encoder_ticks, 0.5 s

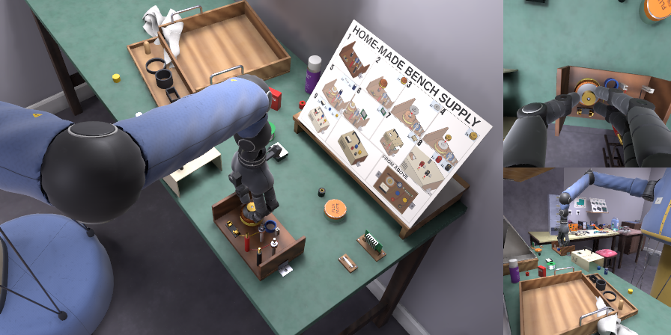R joints 107 41 -130 102 -60 7 -149, 758 -317 74, -1 0 -100, 45 -89 0, 24, tips 0 -24 177, 15 22 178, -15 23 178. Torso joints 739. Base. Camera 608 -993 1159, 13 58 -80, 98 -22 0
3263,2517,565,3207,1369,2124,356,24,0,-24,177,15,22,178,-15,23,178,739,0,0,2048

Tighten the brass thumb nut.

3271,2511,547,3208,1385,2129,219,24,0,-24,177,15,23,178,-15,23,178,740,0,0,2048
